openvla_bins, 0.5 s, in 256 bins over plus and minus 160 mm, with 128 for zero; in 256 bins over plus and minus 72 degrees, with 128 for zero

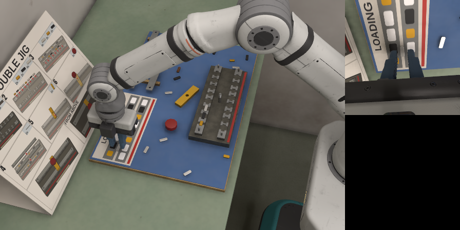R -142 70 1177, 3 63 77, 96 19 -19, 18. Camera 991, -3 -63 -77

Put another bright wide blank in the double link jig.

128 132 134 128 128 128 41
